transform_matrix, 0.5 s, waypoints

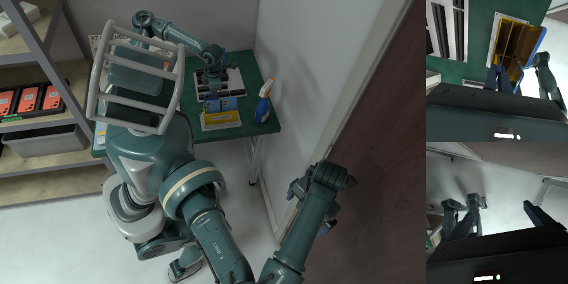R 277 -419 994, 0 0 -100, 0 -100 0, 110. L 380 197 872, 0 0 -100, -41 -91 0, 7. Base. Camera -73 -538 1739, 30 50 -81, 84 -54 -3
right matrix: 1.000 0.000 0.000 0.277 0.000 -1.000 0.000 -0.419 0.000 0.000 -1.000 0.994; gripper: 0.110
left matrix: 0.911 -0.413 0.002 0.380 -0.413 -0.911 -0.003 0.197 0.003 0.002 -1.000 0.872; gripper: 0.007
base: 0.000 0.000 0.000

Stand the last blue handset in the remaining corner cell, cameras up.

left matrix: 0.911 -0.413 0.003 0.380 -0.413 -0.911 -0.003 0.197 0.004 0.002 -1.000 0.871; gripper: 0.027
